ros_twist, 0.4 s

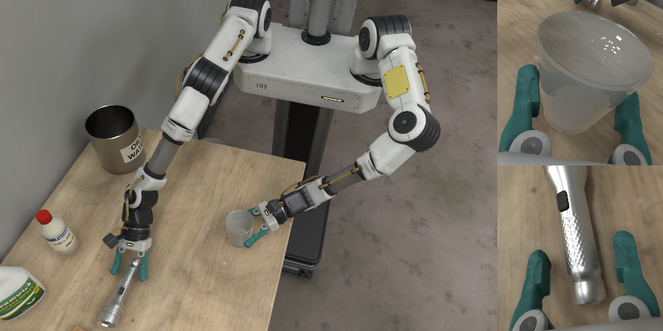R 688 -308 24, 74 4 -67, 5 -100 0, 60. L 506 -71 38, 60 -76 -26, -79 -62 0, 72. Camera 974 65 919, -60 -16 -78, -27 96 1

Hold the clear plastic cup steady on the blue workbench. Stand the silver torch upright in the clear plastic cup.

right_twist: {linear: {x: 0.000, y: 0.000, z: -0.004}, angular: {x: 0.00, y: 0.00, z: 0.00}}
right_gripper: {position: 0.060}
left_twist: {linear: {x: 0.002, y: -0.004, z: 0.000}, angular: {x: 0.00, y: 0.00, z: 0.00}}
left_gripper: {position: 0.072}
